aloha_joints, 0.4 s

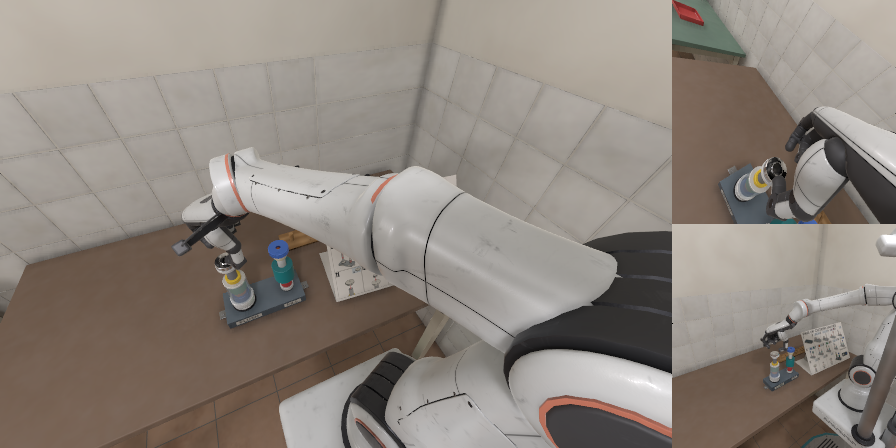R joints -22 -18 128 2 37 -25, 473 212 245, 2 2 -100, 86 50 3, 31, tips 23 30 157, 23 103 158, 9 62 104, -13 55 91, -30 54 82. Torso joints 519. Base. Camera 15 125 737, 64 -28 -71, -40 -92 0
[-0.377, -0.315, 2.242, 0.028, 0.642, -0.441, 0.22, 0.023, 0.030, 0.157, 0.023, 0.103, 0.158, 0.009, 0.062, 0.104, -0.013, 0.055, 0.091, -0.030, 0.054, 0.082, 0.519, 0.000, 0.000, 0.000]

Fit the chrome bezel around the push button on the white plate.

[-0.522, -0.234, 1.997, -0.203, 0.839, -0.228, 0.35, 0.021, 0.017, 0.176, 0.021, 0.112, 0.177, 0.009, 0.062, 0.105, -0.014, 0.057, 0.094, -0.030, 0.056, 0.085, 0.519, 0.000, 0.000, 0.000]
